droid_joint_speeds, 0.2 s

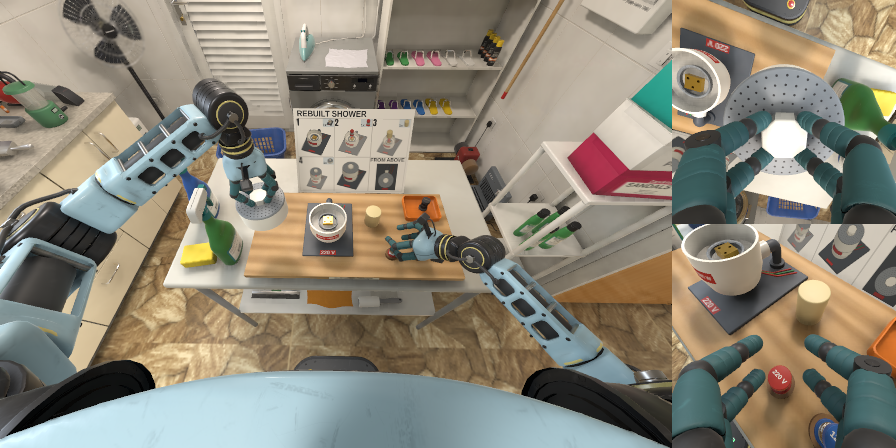R joints -9 45 -16 116 -122 43 -115, 458 -169 136, 53 55 -64, 72 -69 0, 36, tips 19 -26 131, 19 26 131, -19 26 131, -19 -26 132. L joints 63 41 -56 97 -109 107 156, 495 196 274, 0 0 -100, -31 95 0, 21, tips 19 19 130, 19 -19 130, -19 -17 130, -19 17 130. Torso joints 845. Base. Head 1 56. Camera 125 1 703, 56 1 -83, 2 -100 0

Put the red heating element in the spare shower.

[0.00, -0.06, -0.05, 0.00, -0.09, -0.01, 0.03, 0.68, 0.000, 0.000, 0.000, 0.000, 0.000, 0.000, 0.000, 0.000, 0.000, 0.000, 0.000, 0.000, 0.00, 0.00, 0.00, 0.00, 0.00, 0.00, 0.00, 0.95, 0.000, 0.000, 0.000, 0.000, 0.000, 0.000, 0.000, 0.000, 0.000, 0.000, 0.000, 0.000, 0.000, 0.000, 0.000, 0.00, 0.00, 0.00]
